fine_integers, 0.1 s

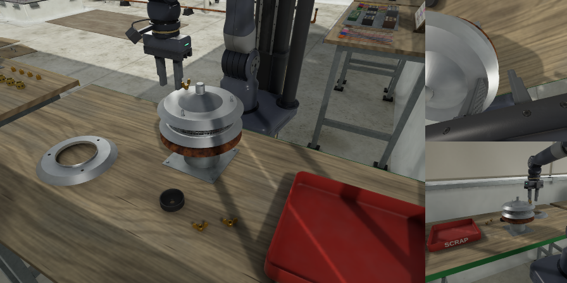R 422 16 196, 0 0 -100, 13 -99 0, 38. Base. Camera 891 510 507, -64 -49 -60, -61 79 0
42212,1571,19605,-31324,-2072,63,3802,0,0,0

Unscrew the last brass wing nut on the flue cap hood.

41438,3461,19678,-31321,-2058,4,3827,-1,-16,1
